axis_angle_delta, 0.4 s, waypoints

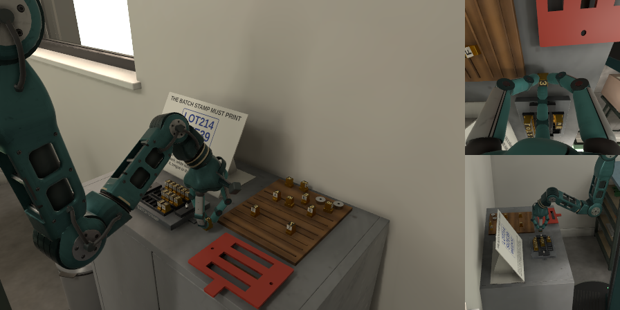R 407 85 934, 0 1 -100, -96 30 0, 14, tips 0 -15 153, 15 9 153, -11 6 151. Base. Camera 89 -520 1426, 49 76 -43, 84 -54 0

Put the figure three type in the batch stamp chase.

position: -1.6 6.5 3.7; rotation: -0.98 -0.13 0.14 3.9; gripper: 0.1; thumb: 0.0 0.4 -0.1; index: -0.5 -0.3 -0.2; middle: 0.2 -0.1 -0.1
base: 0.0 0.0 0.0
